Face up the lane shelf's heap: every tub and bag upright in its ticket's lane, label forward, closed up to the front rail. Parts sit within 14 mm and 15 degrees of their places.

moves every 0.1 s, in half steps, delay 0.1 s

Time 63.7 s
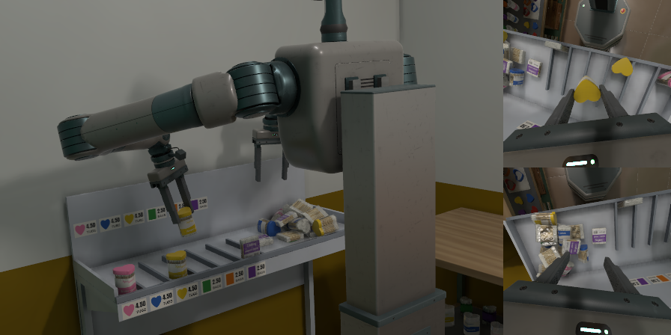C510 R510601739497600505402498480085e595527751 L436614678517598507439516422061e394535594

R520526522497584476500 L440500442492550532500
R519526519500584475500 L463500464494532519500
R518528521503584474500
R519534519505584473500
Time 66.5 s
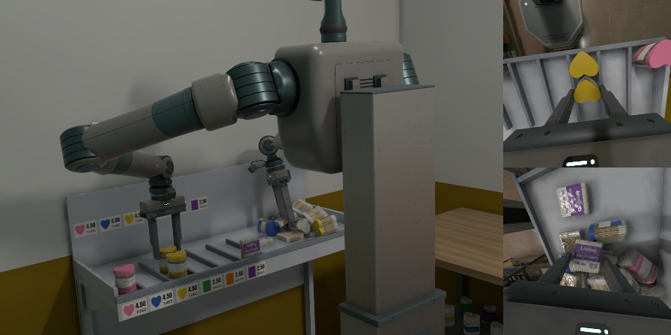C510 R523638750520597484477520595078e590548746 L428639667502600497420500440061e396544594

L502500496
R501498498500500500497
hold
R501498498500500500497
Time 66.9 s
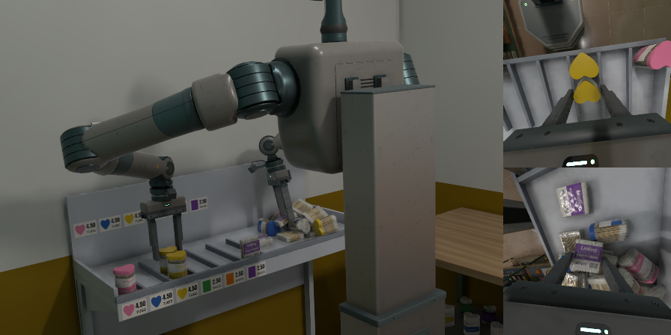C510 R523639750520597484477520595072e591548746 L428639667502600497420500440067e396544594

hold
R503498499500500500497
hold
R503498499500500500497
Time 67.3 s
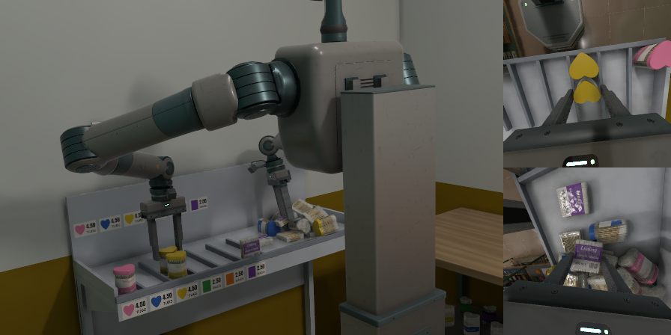C510 R523638750520597484477520595067e591548746 L428639667502600497420500440067e396544594

hold
R501498498502500501497 L501496498
R501496498 L501488498
R501490498 L501474498
R500474500500500500497 L503452499
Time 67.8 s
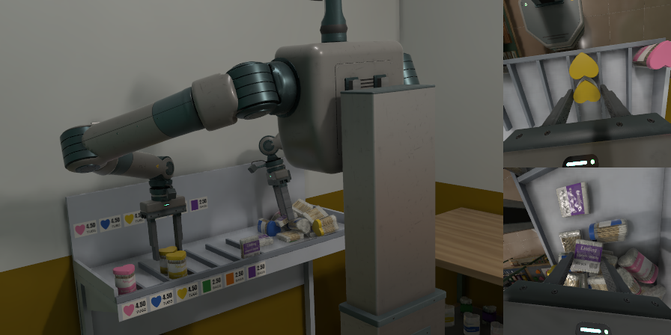C510 R523638750520597485477520595066e591548747 L428638667502600497420500440067e396543594

R498458499499500502500 L507432504501498498500
R490440497498500508500 L519416519502488492500
R478430490498502517500 L535410537502476483500
R458432477496502537500 L558416566504460472500
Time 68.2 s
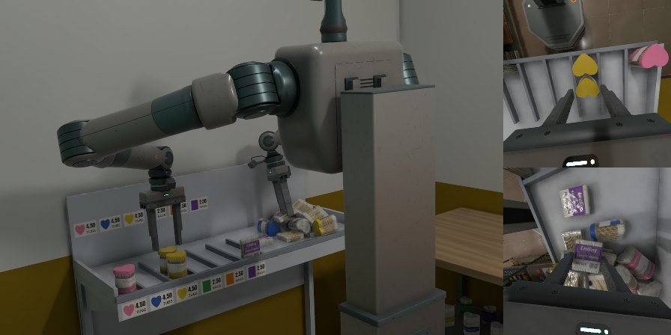C510 R522632750518597484476520595066e593544748 L429628668504600498422502438067e395539594

R441442461493504555500 L577424589502446462500e509494550
R426452448492504573500 L592432607502436455500e516504563
R416454441491506584500 L597434614497432451500
R409452437492506591500 L600434618494432449500
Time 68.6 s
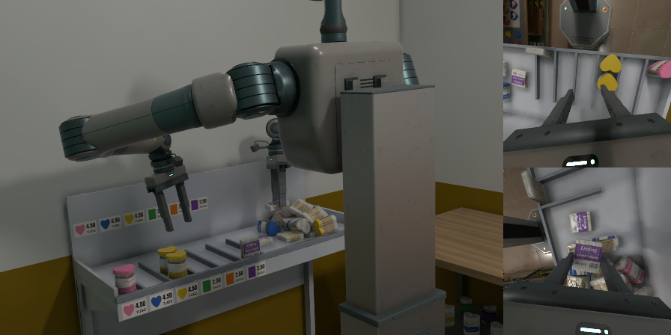C510 R512623744489598481473515595066e607545747 L441616682524597503445516418067e396538602

R407450436492506594500 L599436615490434447520
R411448438495508593500 L597436614487436445500
R416448441497508589500e577560455 L597434614485438444500
R427452449498508579500e559556459 L595434615480440444500
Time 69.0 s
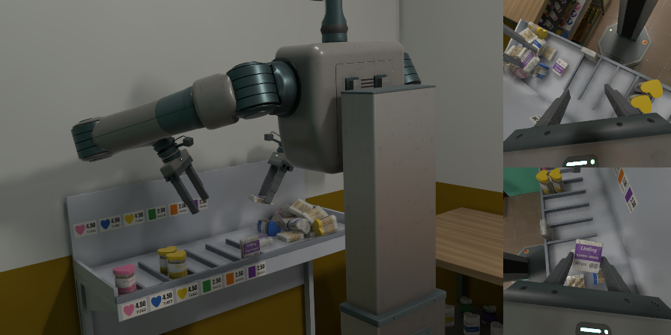C510 R498616734443579479471505596066e623553741 L456606701548587511484521404087e401542613

R444460461498506563500 L590434610478444445500
R466474475499504540500 L576444594479454450500
L560454574483464461500
L537470545491478475500
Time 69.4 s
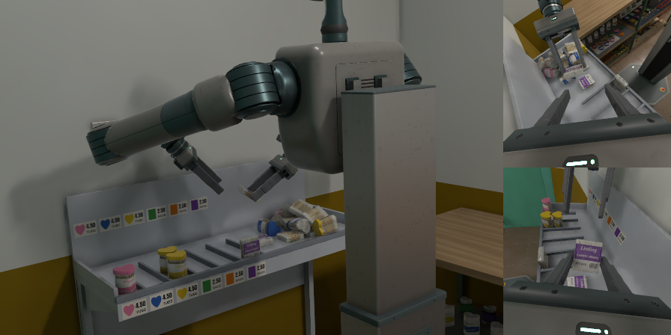C510 R489610728420557480474497596066e628559736 L470596718568571519518508402087e407546623

L518484521496488486500
hold
hold
L500498496
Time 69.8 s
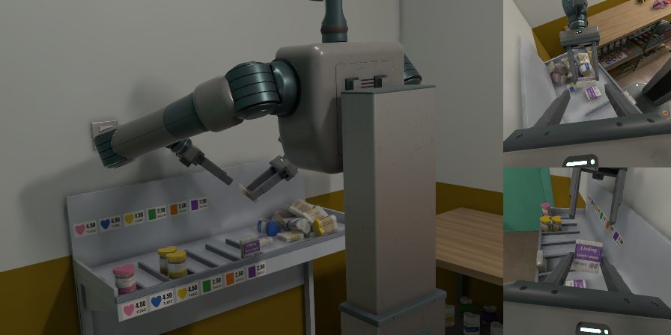C510 R489610728419555480474496596066e628559736 L473594723572566521526503403087e408548624

hold
hold
R500498496
R498498495 L500498496
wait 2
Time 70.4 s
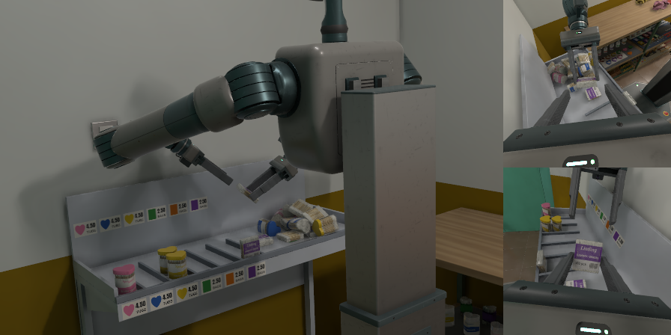C510 R489610728419555480474496596066e628559736 L473594723572566522526504403087e408548624

hold
hold
L513510500501502498500
L525524504501504498492
L538536509502504496500
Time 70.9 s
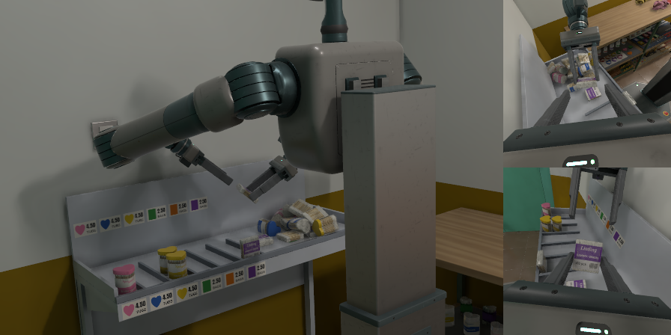C510 R489610728419555480474496596066e628560736 L474595723572566521525504403087e409549625

L545542513502504496500
L546540511
L544538510
L537530507
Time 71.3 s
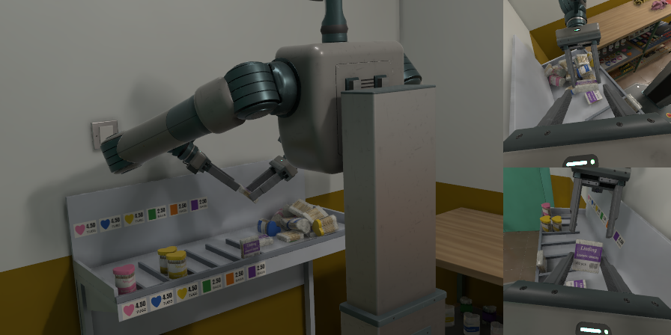C510 R489610728419555480474496596066e628560736 L481601725574564520523504403079e413554628

L529524505502500501500
L517514502
L510506499502500501485
L504500497
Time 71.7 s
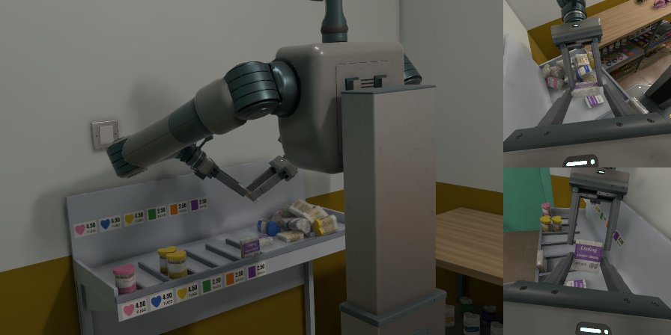C510 R489610728419555480474496596066e628560736 L485605726574564520523505403078e415556630

L502498496500500500500
hold
R499498497500500500516
hold
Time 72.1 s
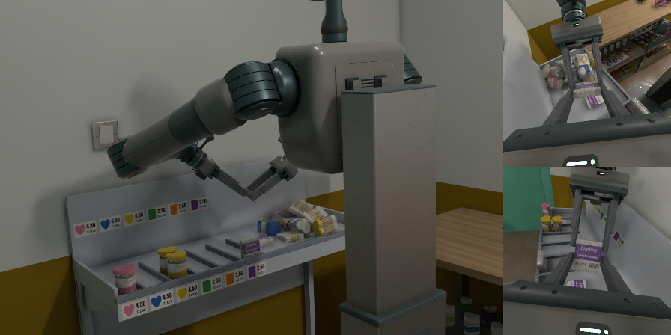C510 R489610728419555480474496596077e628559736 L486605727574565521523505403066e415556630

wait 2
R502496496
R514488499
R532476504
R556466514503500499500
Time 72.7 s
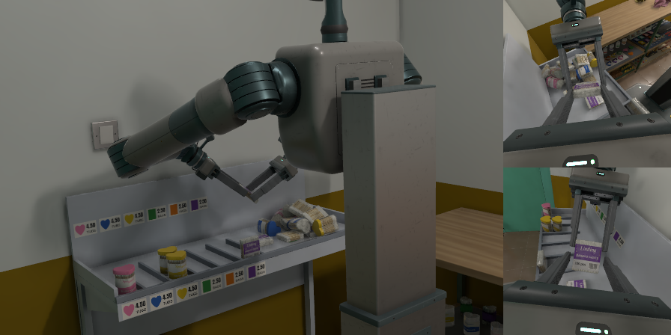C510 R490610728419555480474497596082e630558736 L486605727574565521523505403066e415556630

R571464525504498493500 L500498496
R569490540509492480500 L500502487504508509500
R556522556515486465514 L500506475510516519500e491476504
R539560571520478451500 L500512459518528535500
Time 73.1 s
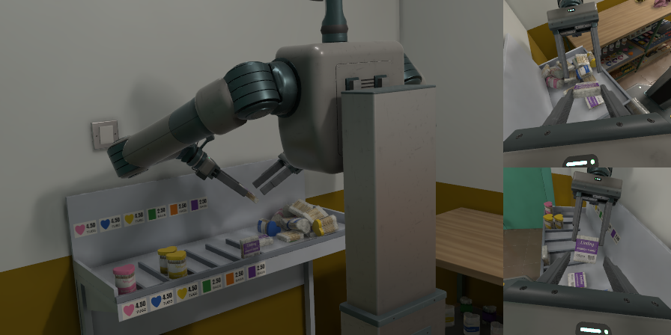C510 R500606733423560480472495596087e636552737 L486606726573566520521506402066e414555630

R527586581523474442500 L498516444524540547500
R522598585524472435500 L497518435527550556500
R522598585524472435500 L495518429525556559500
R521584575520474443500e373488533 L496518427522560560500
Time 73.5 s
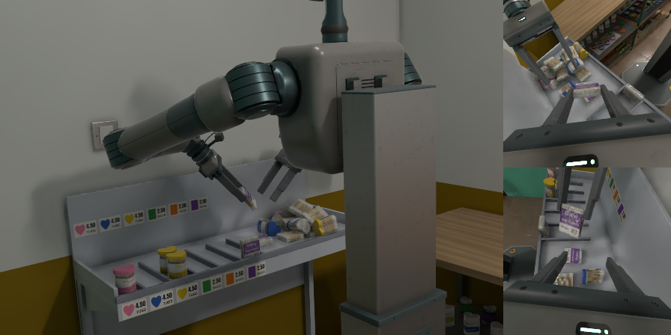C510 R505619746448583479457495590096e620550743 L486609718558580515497521402066e411546630

R516564559516480454500 L497518426518564560500
R511538538512486470500 L497516426514566558500
R507518517 L497516426508566557500
L496514427504568555500
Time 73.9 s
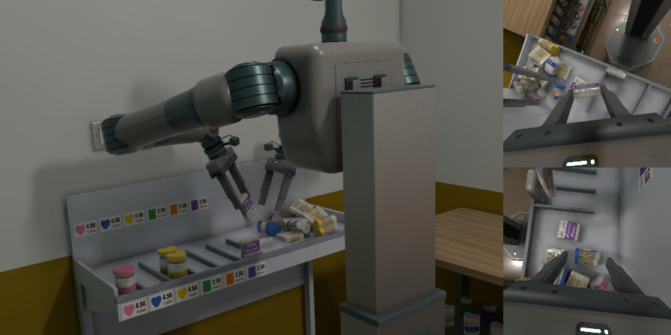C510 R507630755471594482446500584096e608548746 L485612706533594508456523413066e411538635

L497512430499566552500
L496510441497558544500
L496506452497546535500
L496504470497528521500
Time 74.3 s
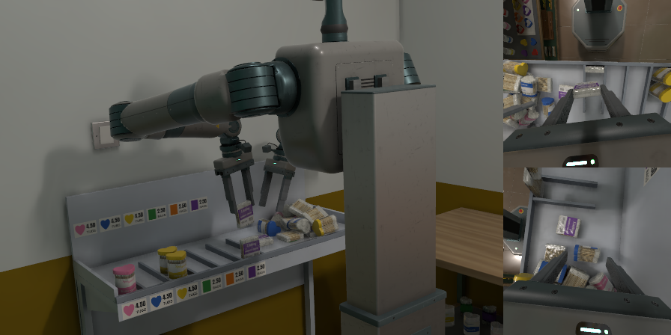C510 R508630756473595482446500584096e607548746 L485614696507600502425506434066e416532643

hold
hold
hold
hold
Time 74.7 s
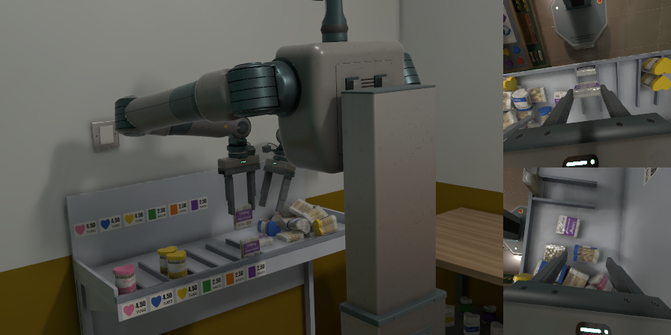C510 R507630756473595483446500584096e607548746 L484615694500600500419500441066e417530644

hold
R501514498 L500518496496500498500
R499532497501500498500 L500542496495500497500
R495556493 L501574494493500496500
R488570489 L501594494
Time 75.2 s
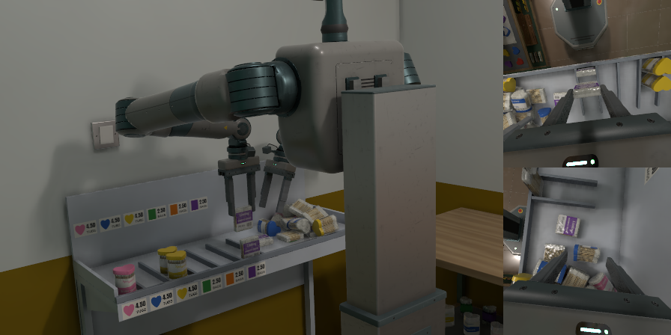C510 R508633756473595483446500584096e606550745 L484618693501600498419500441066e418534644

R484574487 L501598494
R484566487 L502588492
R486550488 L503566490
R490534490503500499497 L506548489
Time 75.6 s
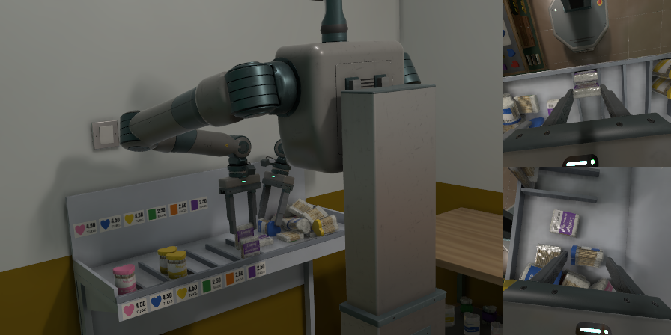C510 R505645754473595482446500584096e602556743 L485633693502600496419500441066e420543644

R495518493 L506530489
R498508495500500500497 L506518489
hold
R499498497500500500497 L503502495500500500506
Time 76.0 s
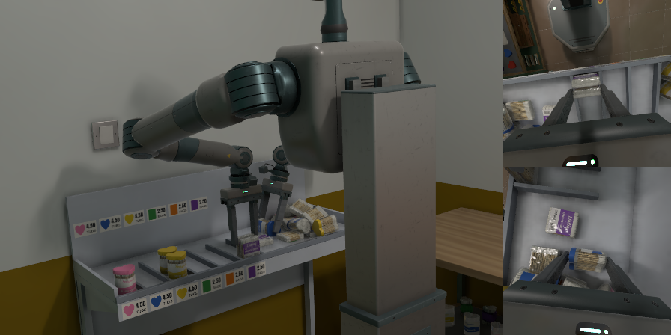C510 R504648754473595483446500584090e601558743 L486639692502600497419500441066e421546643

hold
R499498497500500500497 L500500496
hold
R499498497500500500497
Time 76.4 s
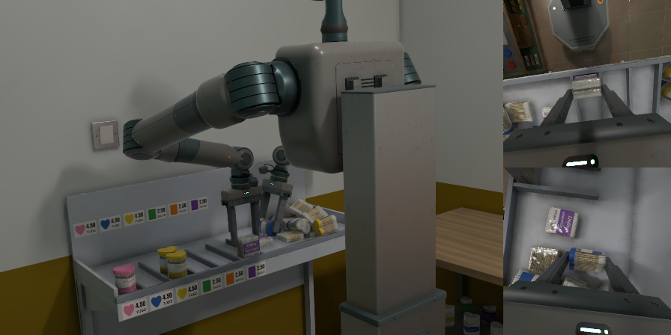C510 R504648754473595483446500584084e601558743 L486639691502600497419500441072e421546643

hold
R499496497500500500497
hold
R501498498500500500497
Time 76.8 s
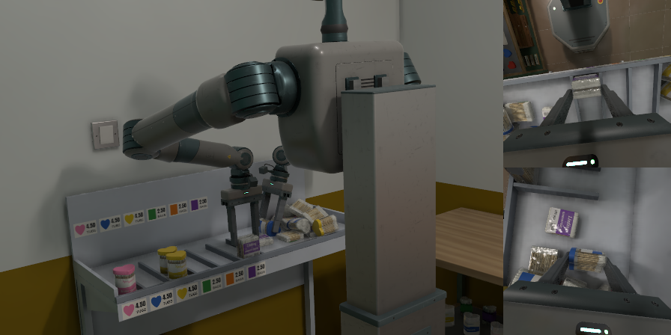C510 R504648754473595483446500584078e600558743 L486639691502600497419500441072e421546643

hold
R500498496 L499496497
R502494496 L500488496
R502488496 L500476496
R503476499 L501454498
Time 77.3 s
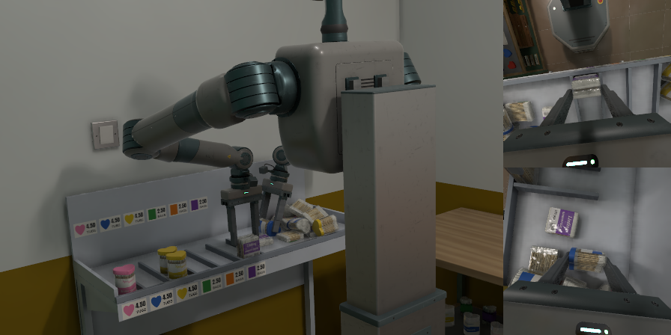C510 R504648754473595483446500584078e601557743 L486638691502600497419500441072e421545643

R503460499 L500434500503498499500
R502442496500504500497 L499418506507490495500
R500428491495512502500 L498412512513478489500
R491422479487526502500 L495416522522462480500
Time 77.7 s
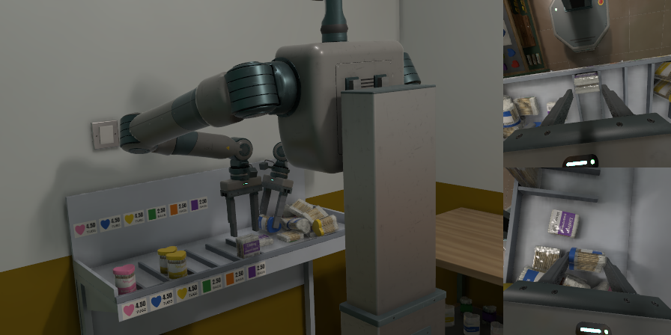C510 R505642754473595483446500584078e603554744 L486628692503600499420502439072e417539642

R482424463477542504500 L494424531530448473500e447488435
R469428449468556505500 L492432539533438468500
R464432441460566506500 L493434542534434462500
R460436435456572506500 L492436544535434457500
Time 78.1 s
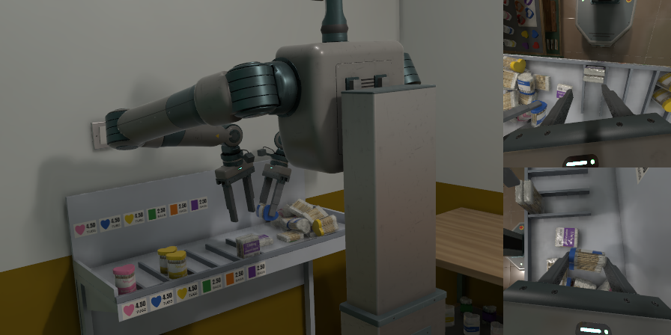C510 R502630748467592478467510594078e607552744 L485616697515597517442522422072e409539631

R461438433452572504500e518504496 L492434544532436454510
R459438432451572503500e515504497 L492434544530438448500
R460436435449570502500e514504496 L492432544528440445500
R460436435447566501500e512508495 L490432543527444442500
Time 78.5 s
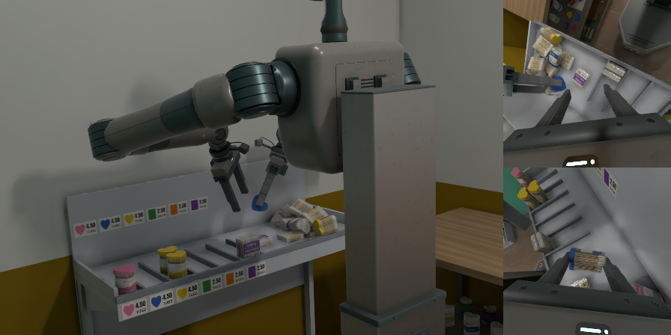C510 R495621738455584472505534594078e610552744 L484606705528587541481547414082e403546616

R461438438445562500500e510510494 L490434540524448443500
R468448446450552500500e507510495 L491442534520456447500
R474458456460542499500 L495454527517466457500
R485472474475526500500 L496470516511480472500
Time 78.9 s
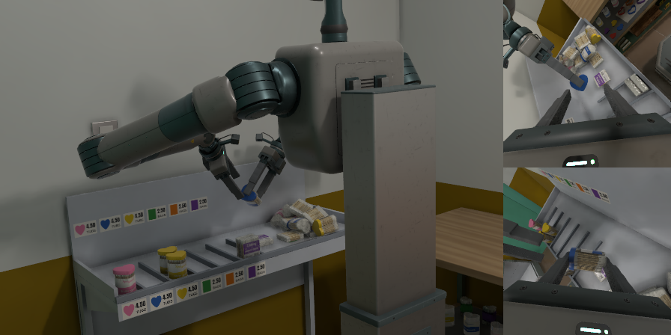C510 R489612729444575466534559574078e612553743 L482596711538570561522557421082e402554605

R492484485
hold
hold
hold
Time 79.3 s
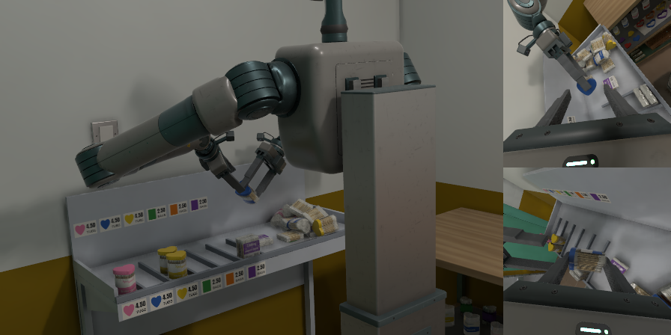C510 R488609727441573464540564565078e612554743 L481593713540564565532557424082e402556602

hold
hold
hold
L504500497
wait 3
L501498498
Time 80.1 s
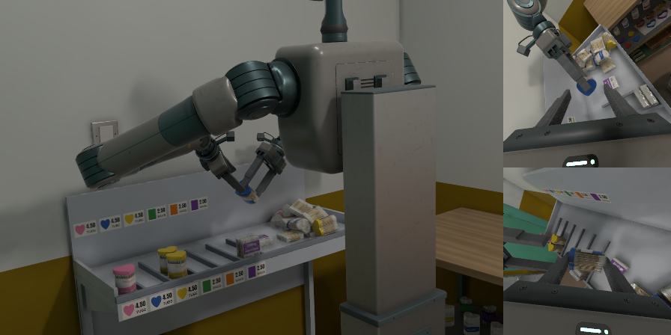C510 R488609727441573464540564566078e612554743 L482594713540564565532557424082e402556602

hold
L502500501
L508508511501500503500
L515522522503502504491
L521534532
L526540539504502502500
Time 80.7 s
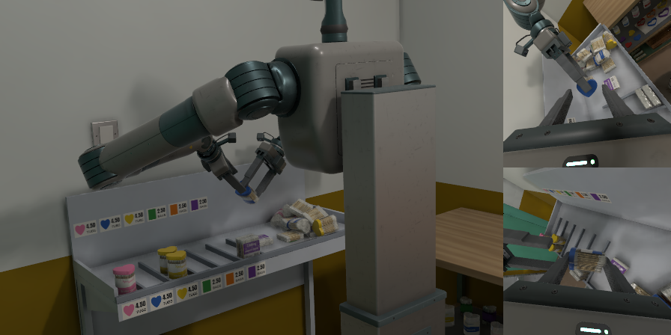C510 R488609727441573464540564566078e612554743 L483597716540564566530558425073e404558605

L526538539
L525534538
L520528531502500501500
L517524523
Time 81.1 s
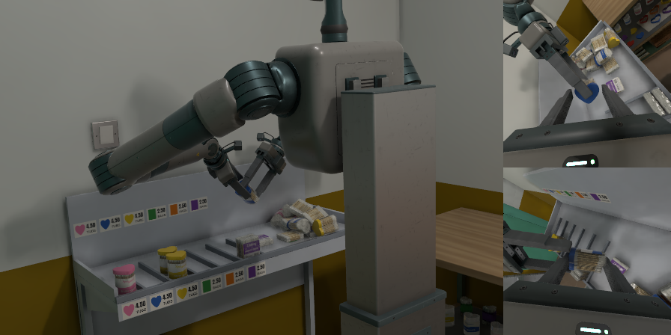C510 R488609727441573464540564566078e612554743 L487603723540564566530559425073e409563611

L511514513
L506506506502500501486
hold
hold
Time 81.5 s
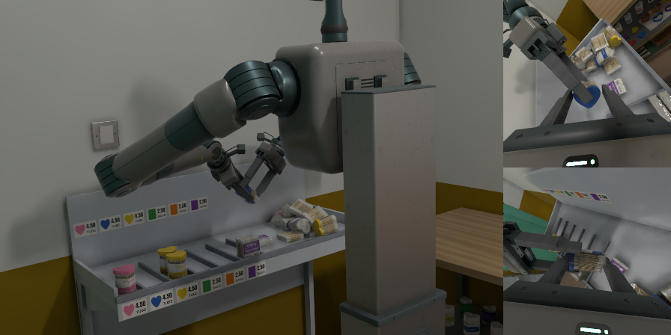C510 R488609727441573464540564566078e612554743 L489605725540563566529560425061e410564612

hold
R501498498500500500516
hold
hold
hold
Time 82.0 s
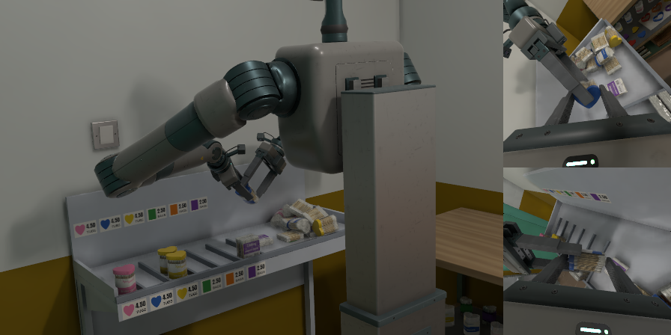C510 R488609727441573464540564566094e613554743 L489605725540563566529560425061e410564612

R502496496
R512484502
R524470511
R545452527504500497500
R563444539508502493500 L498498495498498499500
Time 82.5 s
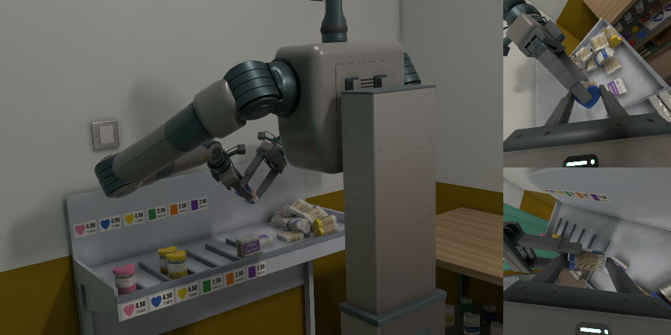C510 R490607728441573465540564566094e615551743 L489605725540563566529560425061e410564612

R582460554520502484500 L487500482491492495500
R595488563532504474500 L469502465482482490500
R601520573545504463500 L445506438468468483500e475482462
R606540581553504456500 L425510416455456478500
